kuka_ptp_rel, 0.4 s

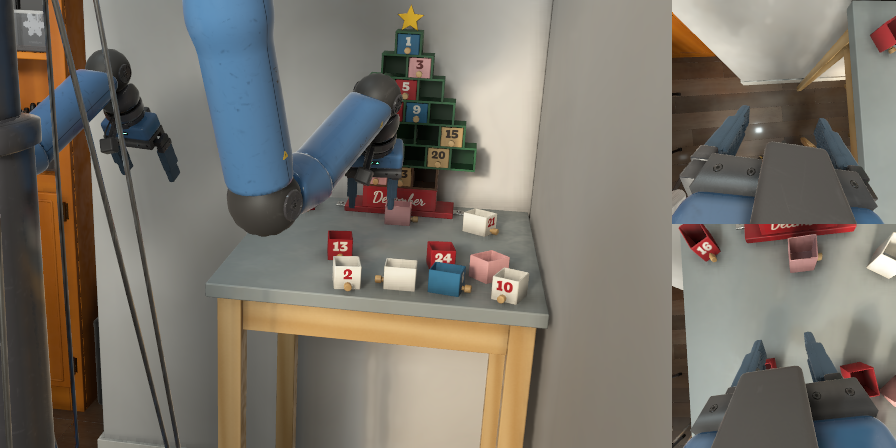R joints 13 9 106 13 -89 -26, 569 -278 851, 46 13 -88, 27 -96 0, 56. L joints -9 5 113 -2 -88 4, 549 149 863, 49 -5 -87, -9 -100 0, 94. Torso joints 635. Base. Camera -852 -652 1259, 91 28 -30, 30 -95 4

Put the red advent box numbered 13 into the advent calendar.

R: PTP_REL {A1 1.05, A2 -12.52, A3 11.69, A4 1.96, A5 -0.28, A6 -3.39}
L: PTP_REL {A1 -0.01, A2 0.12, A3 -0.22, A4 -0.01, A5 0.05, A6 0.01}
